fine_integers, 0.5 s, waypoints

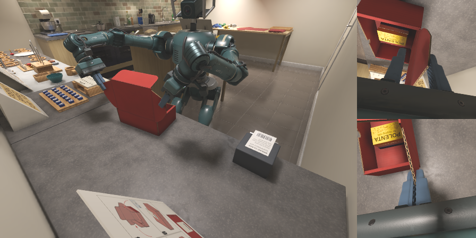R 615 -163 182, -1 55 -83, 100 2 0, 2. L 606 166 188, 1 -56 -83, 100 2 0, 35. Base. Camera 1038 473 480, -71 -41 -58, -49 87 -1
61502,-16344,18225,-18710,-19066,-5648,206,60571,16562,18847,18683,18983,-5733,3543,0,0,0

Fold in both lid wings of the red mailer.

61439,-16313,18264,-18676,-19035,-5688,0,60581,16218,18396,18638,18988,-5716,41,33,13,0
